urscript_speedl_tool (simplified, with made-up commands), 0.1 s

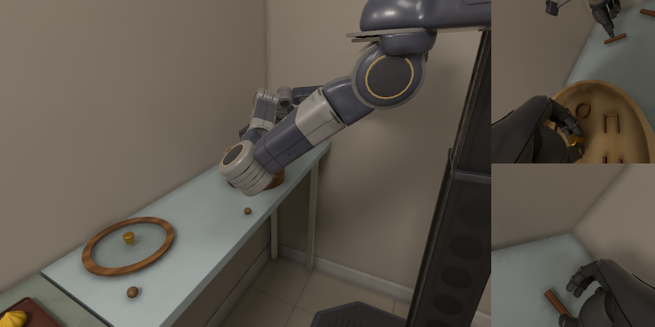R 142 401 1239, -1 100 0, 9 0 100, 33, tips 15 23 124, 24 71 125, 6 70 125, -10 40 66, -21 39 59. L 18 354 915, -5 100 0, 34 2 -94, 9, tips 15 -33 124, 24 -55 125, 6 -59 125, -10 -43 56, -22 -42 51. Base. Camera 448, -2 39 92, 100 5 0

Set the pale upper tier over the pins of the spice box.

right: speedl(in_tool([0.000, 0.000, 0.000, 0.00, 0.00, 0.00]), a=5)
right: rq_move(168)
right: set_thumb([0.000, 0.000, 0.000])
right: set_index([0.000, 0.000, 0.000])
right: set_middle([0.000, 0.000, 0.000])
right: set_ring([0.000, 0.000, 0.000])
right: set_little([0.000, 0.000, 0.000])
left: speedl(in_tool([0.002, 0.000, 0.028, 0.00, 0.00, 0.00]), a=5)
left: rq_move(255)
left: set_thumb([0.000, 0.000, 0.000])
left: set_index([0.000, 0.000, 0.000])
left: set_middle([0.000, 0.000, 0.000])
left: set_ring([0.000, 0.000, 0.000])
left: set_little([0.000, 0.000, 0.000])
set_base([0.000, 0.000, 0.00])
